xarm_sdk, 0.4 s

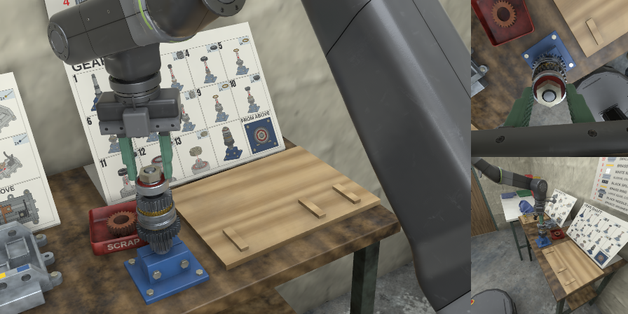R 677 86 202, 0 0 -100, -51 -86 0, 42. Camera 4 316 614, 76 -42 -50, -52 -85 -6
arm.set_servo_cartesian([677.2, 85.5, 202.2, 179.8, 0.0, -30.8])
arm.set_gripper_position(325)

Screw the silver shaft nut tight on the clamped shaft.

arm.set_servo_cartesian([677.5, 85.5, 202.5, 179.7, 0.0, -31.0])
arm.set_gripper_position(16)
